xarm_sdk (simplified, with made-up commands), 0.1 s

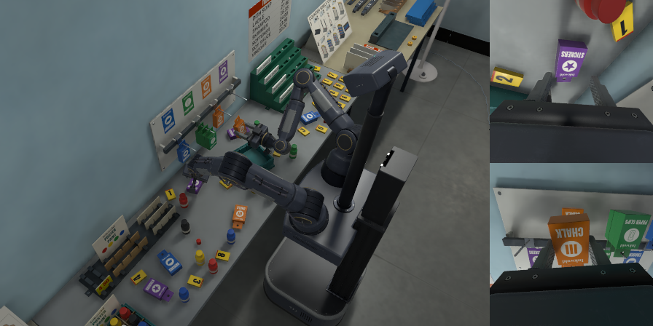R 546 -69 180, 100 2 -3, -3 99 -13, 53. L 589 226 84, 35 -23 -91, 89 37 25, 64. Base. Camera -203 1014 1533, 35 -53 -77, -83 -56 0
right.set_servo_cartesian([545.5, -69.2, 180.3, -101.6, 82.3, -100.1])
right.set_gripper_position(408)
left.set_servo_cartesian([588.8, 226.3, 84.5, 164.7, 19.8, 107.2])
left.set_gripper_position(493)
base.move(0.0, 0.0, 0.0)

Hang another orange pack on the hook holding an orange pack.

right.set_servo_cartesian([566.4, -64.0, 183.0, -25.3, 84.3, -24.7])
right.set_gripper_position(385)
left.set_servo_cartesian([590.7, 226.2, 74.8, 166.9, 15.7, 104.4])
base.move(-0.1, 0.0, 0.0)
